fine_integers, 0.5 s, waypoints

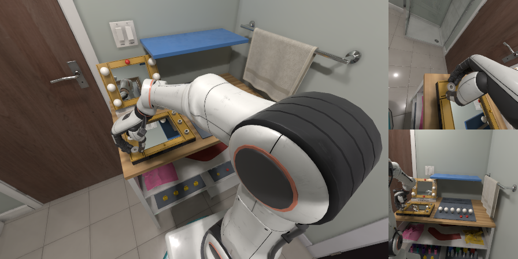R 491 226 60, -1 -1 -100, 46 89 -1, 27, tips 21 41 177, 34 89 178, 9 90 178, -15 61 79, -31 59 72. Base. Head -20 45. Camera 17 130 584, 67 -24 -71, -34 -94 0
49067,22623,5950,-7343,-30499,218,2711,2094,4138,17686,3350,8920,17800,946,9038,17825,-1457,6058,7931,-3116,5950,7216,0,0,0,-3423,7836

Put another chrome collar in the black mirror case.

49026,22690,5950,-7343,-30498,219,3542,2083,3740,17694,3346,9335,17793,947,9443,17817,-1457,5958,8131,-3116,5850,7416,7,2,0,-3407,7835
